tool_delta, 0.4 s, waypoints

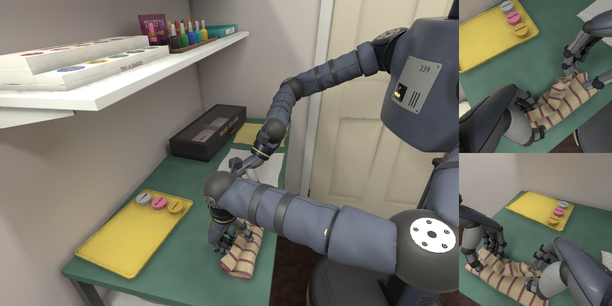R 18 481 550, 6 85 -53, -97 18 18, 27, tips 15 26 124, 21 67 125, 4 68 125, -13 68 121, -28 70 109. L 4 506 435, 58 82 4, 77 -52 -38, 28, tips 15 -25 124, 21 -69 125, 4 -68 125, -12 -70 122, -27 -70 109. Base. Camera 1021, -3 50 87, 100 6 0

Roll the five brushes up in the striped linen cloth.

R500500500500500500501t500500500i499500500m500500500r500500501l500500500 L499503499507502501491t500495500i500504500m500504500r500507500l500506500 B500500500
